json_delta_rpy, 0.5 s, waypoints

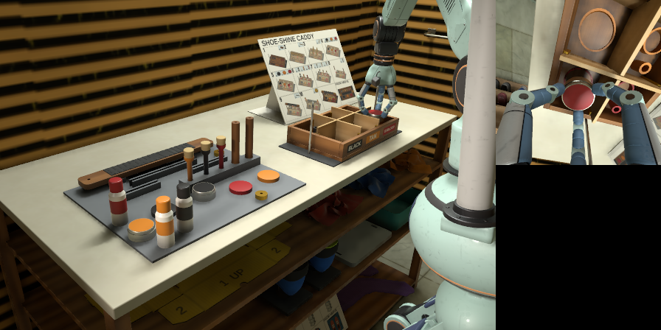R 397 -343 82, 0 0 -100, 98 -17 0, 47, tips 0 -32 146, 27 16 146, -27 16 146. Base. Camera -285 911 527, 64 -64 -43, -70 -71 2

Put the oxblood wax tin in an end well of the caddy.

{"arm": {"position": {"x": -0.5, "y": 0.7, "z": -3.0}, "rotation": {"roll": -0.1, "pitch": -0.1, "yaw": 0.0}, "grip": 0.23, "thumb": {"thumb_x": 0.0, "thumb_y": 5.4, "thumb_z": -1.6}, "index": {"index_x": -7.2, "index_y": -4.3, "index_z": -2.4}, "middle": {"middle_x": 7.2, "middle_y": -4.2, "middle_z": -2.3}}, "base": {"forward": -0.1, "left": 0.0, "turn_left": 0.0}}
